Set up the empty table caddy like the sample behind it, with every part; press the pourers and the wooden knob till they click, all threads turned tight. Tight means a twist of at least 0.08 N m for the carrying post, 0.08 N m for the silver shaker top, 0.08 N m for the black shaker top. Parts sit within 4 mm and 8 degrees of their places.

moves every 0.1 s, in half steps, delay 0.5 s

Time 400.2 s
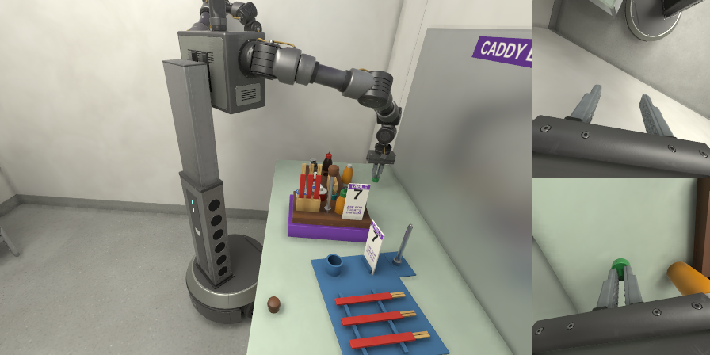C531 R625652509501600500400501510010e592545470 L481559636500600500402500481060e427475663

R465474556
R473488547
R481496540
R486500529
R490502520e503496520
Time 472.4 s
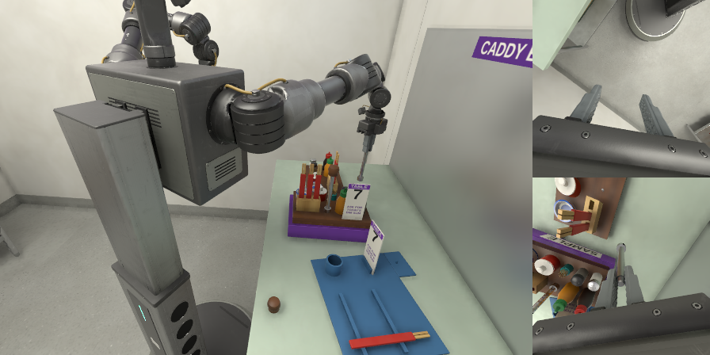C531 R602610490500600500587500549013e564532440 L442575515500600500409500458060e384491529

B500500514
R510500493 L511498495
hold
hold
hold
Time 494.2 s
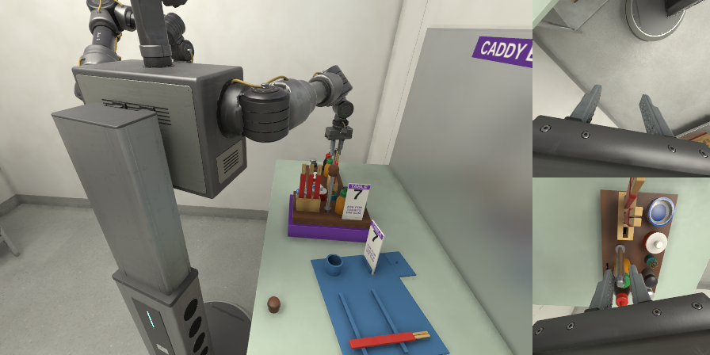C531 R579629521499600500408500460024e553542465 L419575514500600500419500441060e359491516

R502500497502386501500e505500496
R501500498500388500500e504496498
R501500498500386500500e504498498 Le500500500
R501498498502386501500e501502498
R503498500502388501500e500502500
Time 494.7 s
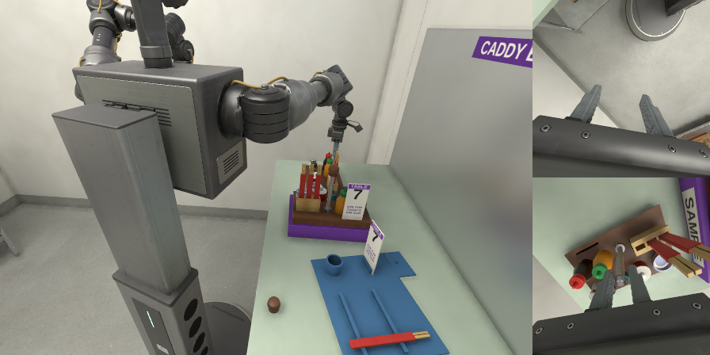C531 R579629520500600499480499402024e553542465 L419575514500600500419500441060e359491516

R500504497500386500500e501502498
R502500501500386500500e500496500
R503498500500386500500e500498500
R500500500502384501500e501504498
R502500501502394501500e500504500
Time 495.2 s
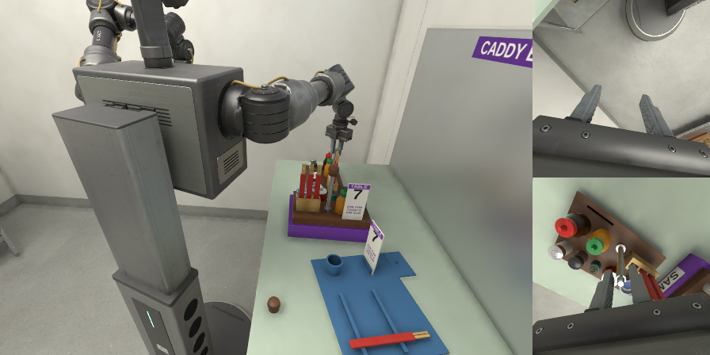C531 R580629520500600500582500443024e554542464 L419575514500600500419500441060e359491516

R501502498500436500500
R500500500500476500500
hold
R500498500
R500498500500500500476
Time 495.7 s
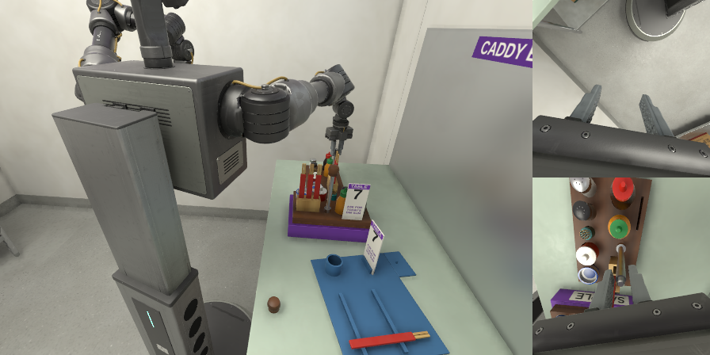C531 R580629520500600500589500545024e554542464 L419575514500600500419500441060e359491516

hold
hold
hold
hold
hold
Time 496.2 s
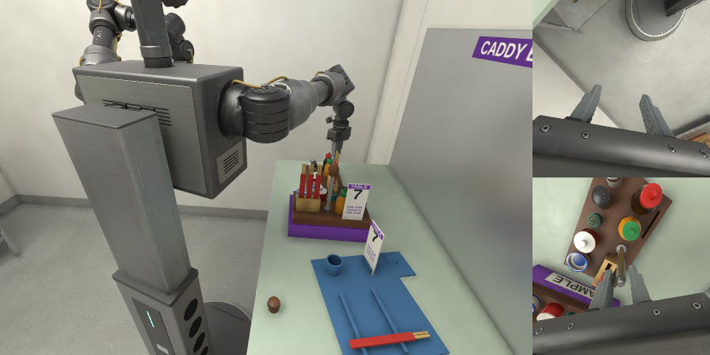C531 R580629520500600500579500561024e554541464 L419575514500600500419500441060e359491516

R500500500500508500500
R500500500500548500500
R498500499500590500500e487526508
R498500499500610500500
R498500499500612500500e492514504
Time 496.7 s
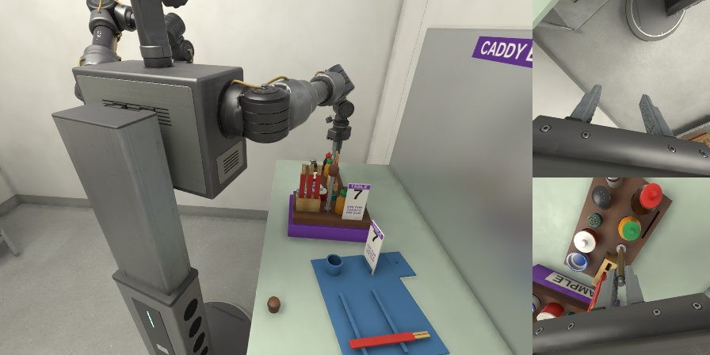C531 R580629520500600500579500561013e554541464 L419575514500600500419500441060e359491516

R498500499500614500500e501502498
R498500499500614500500e503500500
R498500499498612499500e496500502
R498500499498614499500e495502504
R497500500498614499500e492502504
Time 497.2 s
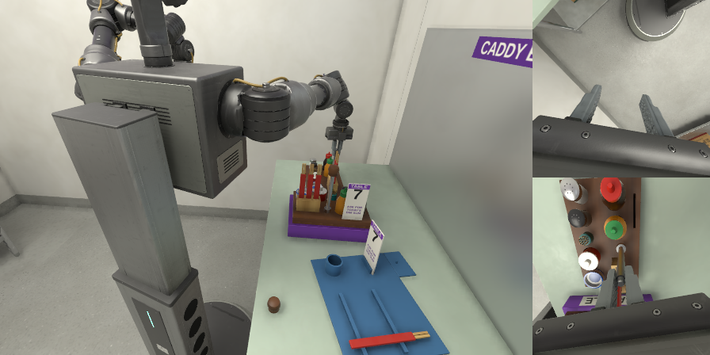C531 R580629520500600500600500500013e551546466 L419575514500600500419500441060e359491516

R499500502498614499500e494498505
R500500500500614500500e497502500
R500500500500612500500e498504503
R500500500498614499500e495500504
R500500500498614499500e494502505
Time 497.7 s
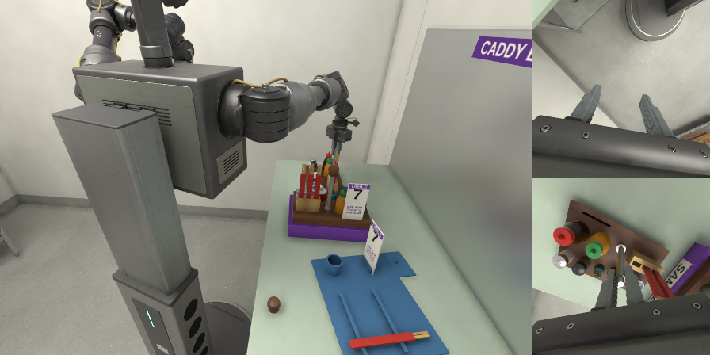C531 R580629520500600500538500407013e551546466 L419575514500600500419500441060e359491516

R500500500500614500500e491508506
R500500500500614500500e491508506
R500500500499614502500e495502504
R500500500499612502500e497500500
R500500500500614500500e499502502
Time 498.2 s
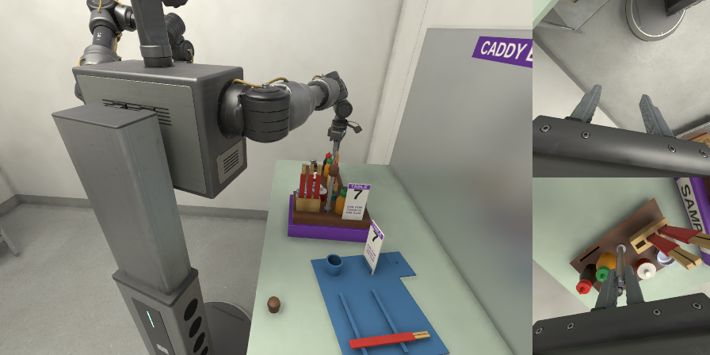C531 R580629520500600500446500416013e551546467 L419575514500600500419500441060e359491516

R501500498500614500500e500502500
R501500498499614502500e500500500
R501500498499614502500e489508505
R501500498500612500500
R501500498500606500500
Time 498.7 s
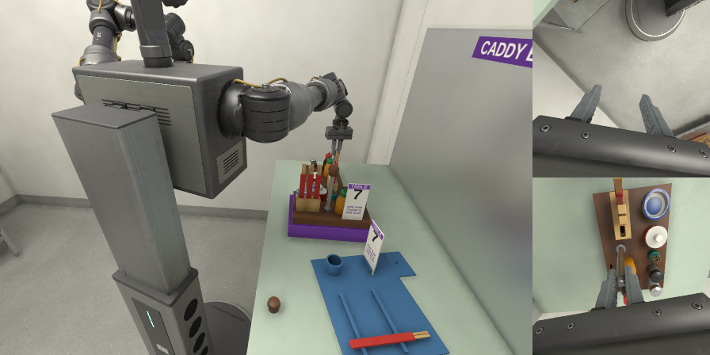C531 R580629521500600500402500518013e549547467 L419575514500600500419500441060e359491516

R500500500500566500500
R500500500500524500500
hold
hold
R500500500500498500511
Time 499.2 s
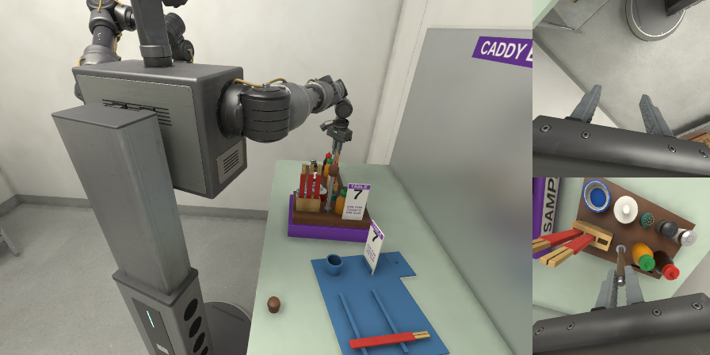C531 R580629520500600500466500594013e545551469 L419575514500600500419500441060e359491516

hold
hold
hold
R500500500500492500500
R500500500500452500500
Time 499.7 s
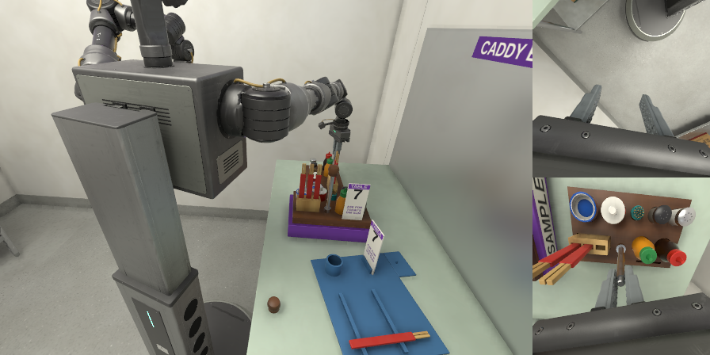C531 R580629520500600500476500597013e544551470 L419575514500600500419500441060e359491516

R499500502500410500500
R497498500500392500500
R498498499500388500500e534466480
R497500500500386500500
R498500499499388502500
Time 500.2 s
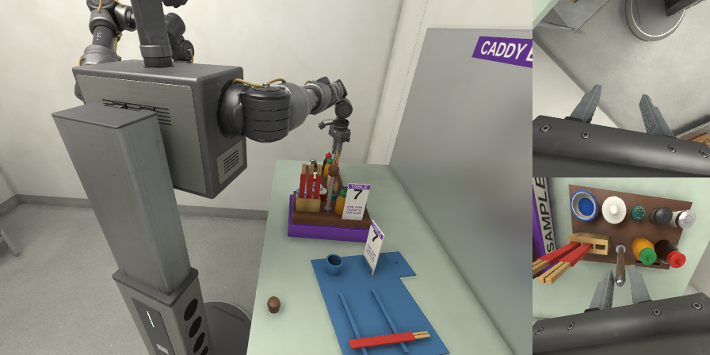C531 R580629520500600500461500592024e546550469 L419575514500600500419500441060e359491516

R498498499499388502500e504486498
R497500500502388501500e504500498
R498500499502388501500e504502498
R500500497500386500500e500500497
R498500499500388500500e500496500
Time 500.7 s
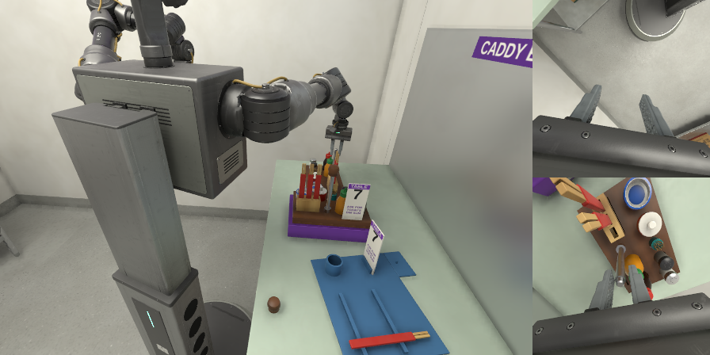C531 R580629520500600500401500512024e552543466 L419575514500600500419500441060e359491516

R498500499500388500500e501498498
R498498499500386500500e502500501
R501498498500386500500e503498500
R501500498502386501500e505502496
R501500498502386501500e507502497
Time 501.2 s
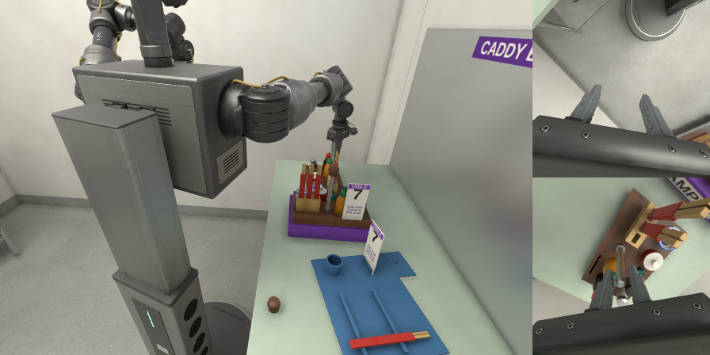C531 R580629520500600499441499420024e553542465 L419575514500600500419500441060e359491516

R502500497500388500500e501502498
R501500498500386500500e501498498
R500500500500388500500e501496498
R501498498500388500500e501500498
R501500498500388500500e503502500
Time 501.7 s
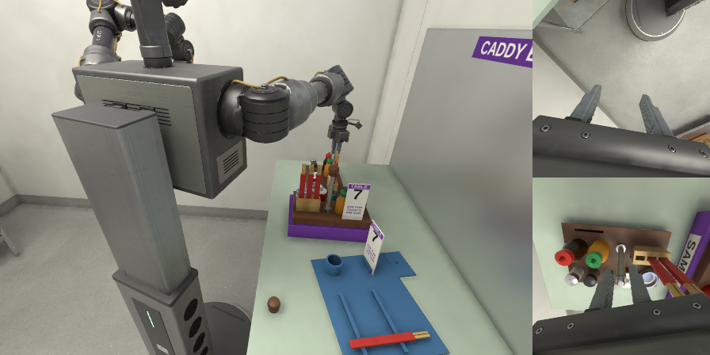C531 R580629520500600500533500406024e554542465 L419575514500600500419500441060e359491516

R503500500500386500500e502502501
R503500500500386500500
R502500501499394502500e498496503
R500500500499436502500
R500500500500478500500
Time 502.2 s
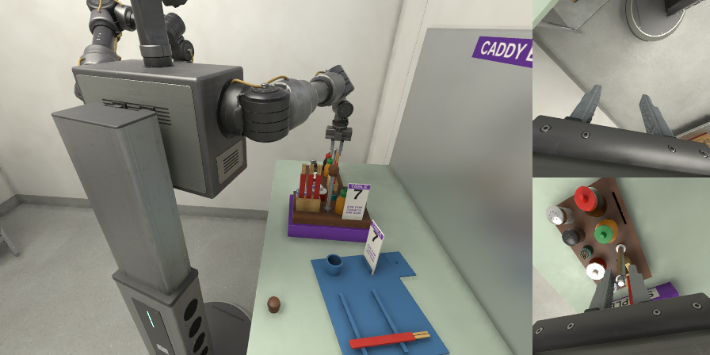C531 R580629519500600500598499483024e554542464 L419575514500600500419500441060e359491516

R500498500
hold
R500500500502500501476
hold
hold
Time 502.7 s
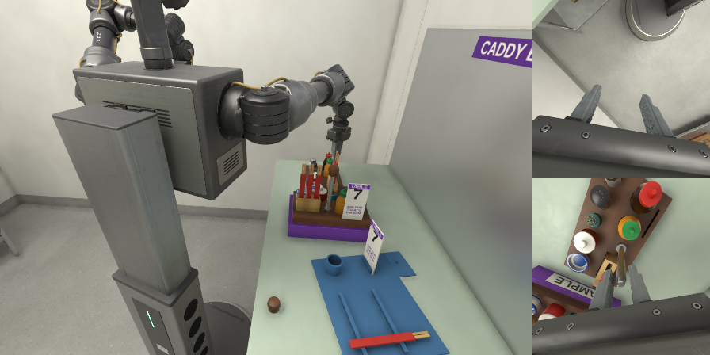C531 R580629520501600500579500561024e554541464 L419575514500600500419500441060e359491516

hold
hold
hold
R500500500500508500500
R500498500500548500500e490520507
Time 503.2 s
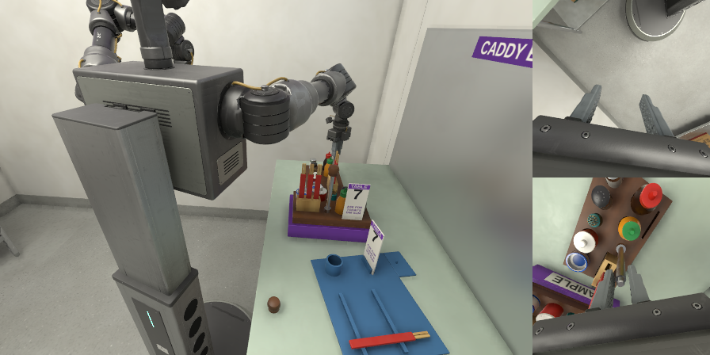C531 R580629520500600500579500562013e555541464 L419575514500600500419500441060e359491516

R498498499498590499500
R498498499500610500500
R498500499500614500500e487518508
R497500500498614499500e490504507
R498500499498612499500e494500501
R498500499500612500500e498502499
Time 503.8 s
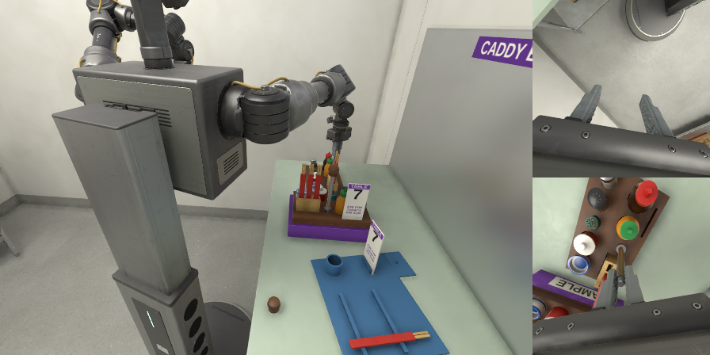C531 R580629520500600500591500540013e553544465 L419575514500600500419500441060e359491516

R497500500500614500500e497502500
R499500502498614499500e495498504
R499500502498612499500e493500503
R500500500500612500500e497504500
R500500500500614500500e493506503
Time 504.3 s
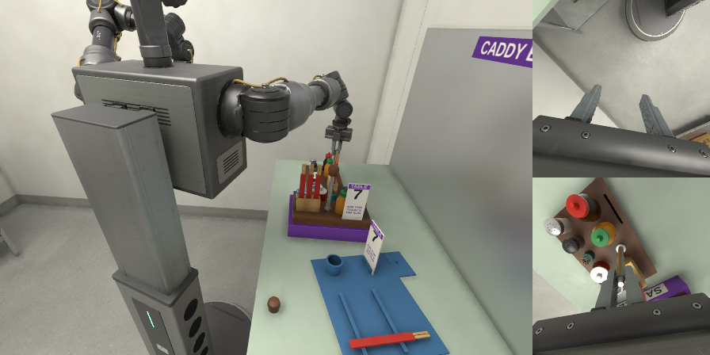C531 R580629520500600500580500440013e551546466 L419575514500600500419500441060e359491516

R500500500500614500500e493506503
R500500500500612500500e496504502
R500500500497614500500e494498501
R500500500499614502500e496502502
R500500500500614500500e499504502
